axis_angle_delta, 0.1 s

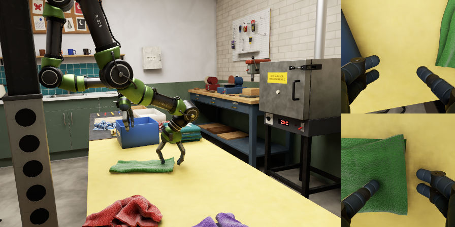R 410 -181 832, -4 3 -100, 84 -53 -5, 52, tips 0 -35 146, 12 34 147, -12 34 147. L 324 87 953, 10 -2 -99, -53 -85 -3, 53, tips 0 36 146, 12 -34 147, -12 -34 147. Base. Camera -110 -1116 1227, 49 86 -17, 87 -50 -4

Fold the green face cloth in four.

right position: 0.0 0.0 -0.6; rotation: 0.32 0.95 -0.05 1.1; gripper: 5.3; thumb: 0.0 0.0 0.0; index: 0.0 0.0 0.0; middle: 0.0 0.0 0.0
left position: 0.0 0.0 0.0; gripper: 5.3; thumb: 0.0 0.0 0.0; index: 0.0 0.0 0.0; middle: 0.0 -0.1 0.0
base: 0.0 0.0 0.0
